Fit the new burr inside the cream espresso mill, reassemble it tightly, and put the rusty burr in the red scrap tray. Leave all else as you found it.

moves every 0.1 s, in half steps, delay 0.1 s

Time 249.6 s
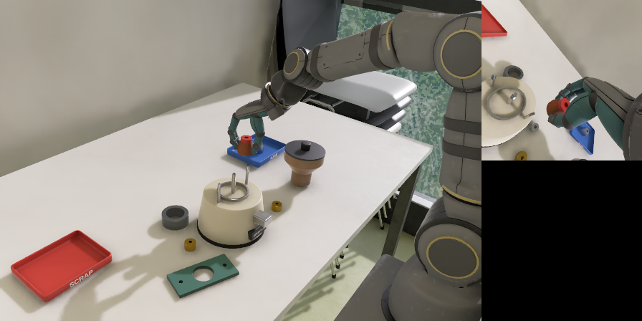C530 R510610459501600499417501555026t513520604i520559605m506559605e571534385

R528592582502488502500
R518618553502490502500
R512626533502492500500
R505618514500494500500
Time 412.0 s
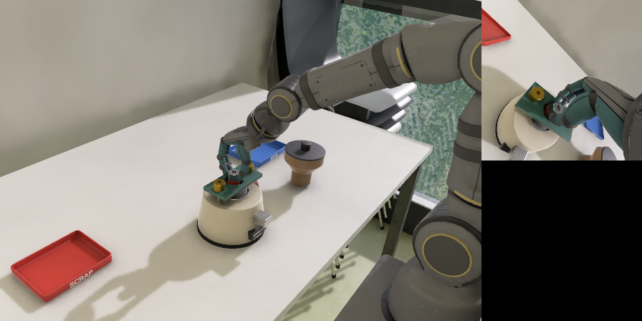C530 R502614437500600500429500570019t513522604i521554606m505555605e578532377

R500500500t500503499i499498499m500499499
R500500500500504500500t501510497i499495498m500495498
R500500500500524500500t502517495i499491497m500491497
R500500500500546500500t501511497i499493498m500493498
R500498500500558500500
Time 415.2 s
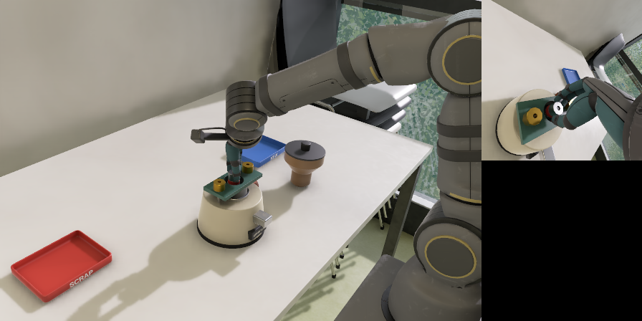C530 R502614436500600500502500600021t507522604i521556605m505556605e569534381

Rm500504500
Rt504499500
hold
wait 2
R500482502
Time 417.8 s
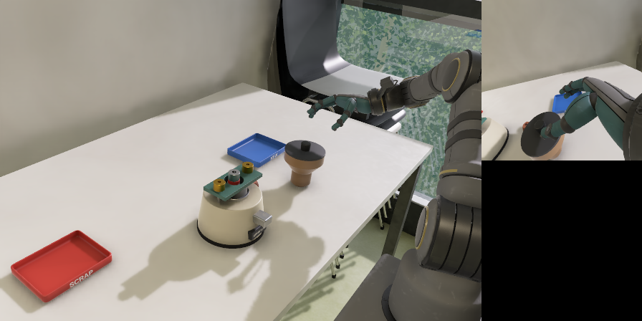C530 R557610493425546452445499584071t512497604i520581606m506581605e599559424

R496626496491494511500
R487612491
R485582491498498504500
R487552491
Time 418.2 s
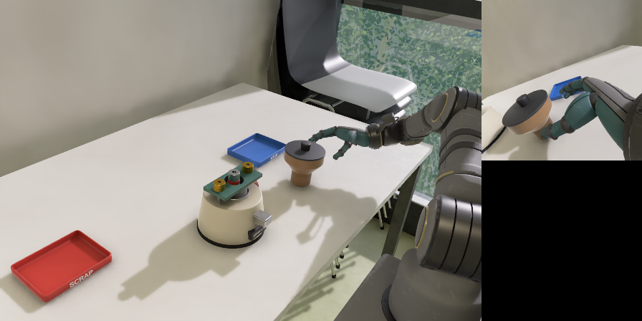C530 R559631493424535446442499581071t512497604i520581606m506581605e602577432

R490528493
R492516495
hold
R496504500
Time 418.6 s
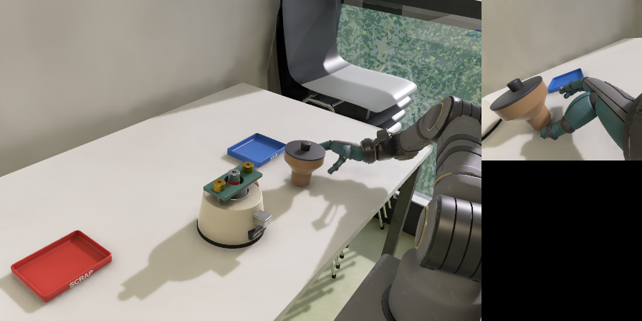C530 R557638492423534445442499581071t512497604i520581606m506581605e602581433

hold
hold
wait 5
R498498498
hold
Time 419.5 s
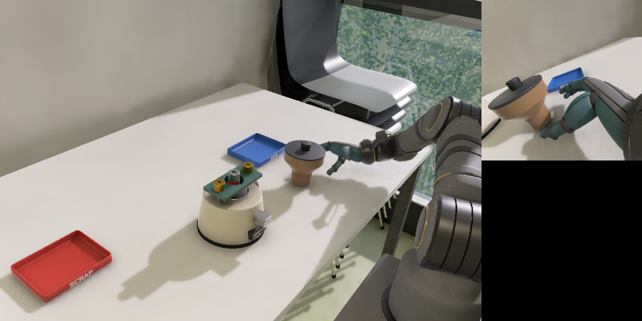C530 R556639492424534445442499581071t512497604i520581606m506581605e602581433

hold
hold
R485506487
R470512474
R457514463498500500500
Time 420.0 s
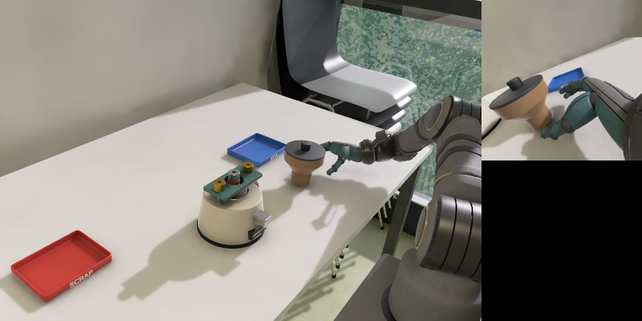C530 R555639491424534446442499581071t512497604i520581606m506581605e602579433

R453514460t500503500i500498500m500497500
R455510463t500506500i500496500m500495500
R460506469
R473502480t500505500i500496500m500495500
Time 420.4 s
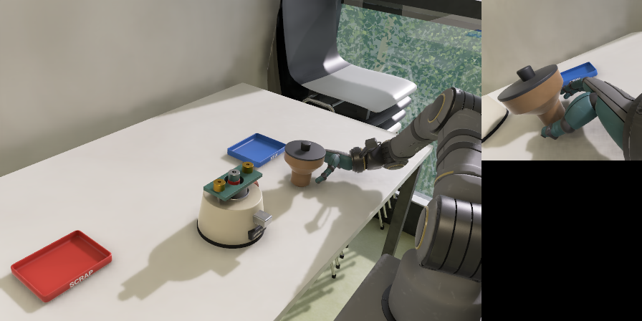C530 R547641484423534445442500581064t512501604i520579606m506578605e601575432

Rt500504500i500496500m500495500
R496500498
Rt500505500i500496500m500495500
Rt500505500i500496500m500495500
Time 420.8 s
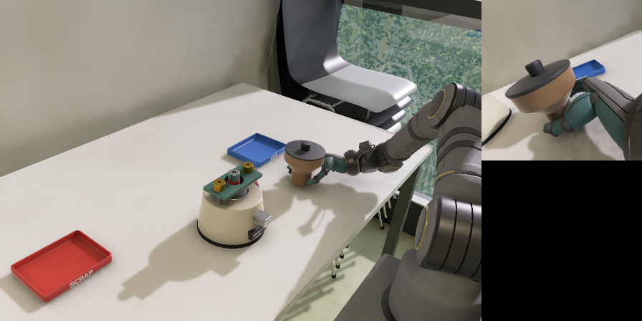C530 R545642482423534445442500581055t512505604i520574606m505573605e600574432

Rt500505500i500496500m500495500
Rt500505500i500496500m500495500
Rt500504500i500496500m500495500
Rt500499500i500496500m500500499
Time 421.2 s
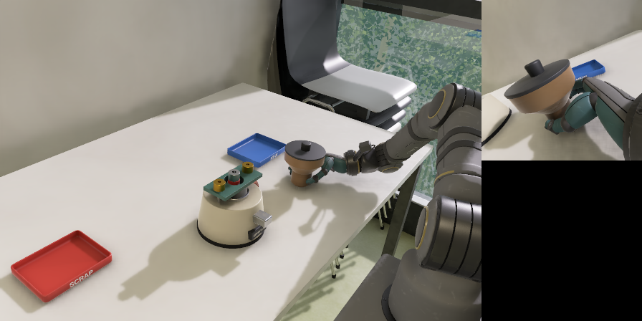C530 R545642482424534445442500581047t512510604i520570606m505569605e600574432

Ri500495500
Ri500495500
Rt500501500i500499500
Rt501510499i499497499m500496500
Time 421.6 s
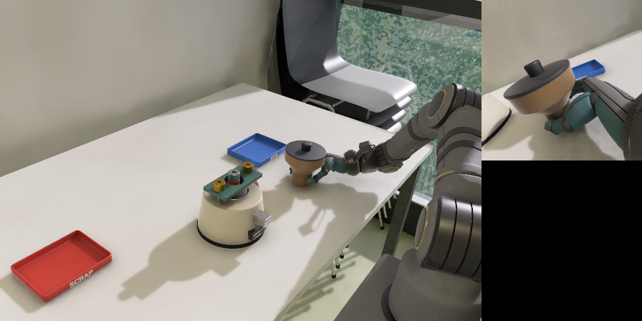C530 R545642482424534445442500581046t512508604i520566606m505569605e600574432

Rt501519498i499493499m500492499
Rt502524496i499490498m500490498
R498498500i499489498
R498492500t502522496i499487498m499488498
R498484500
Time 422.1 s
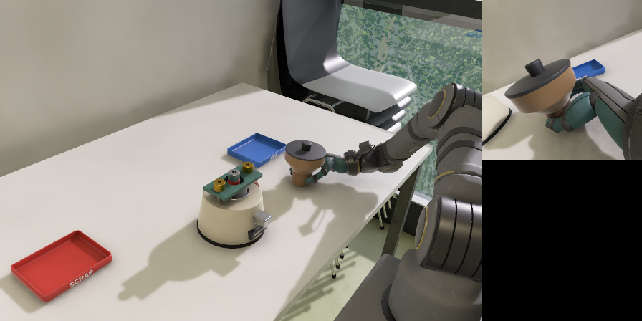C530 R545642482424534445442500581041t512512604i520566605m506567605e600574431

R500478500
R500478500i499488498
R500484500
hold
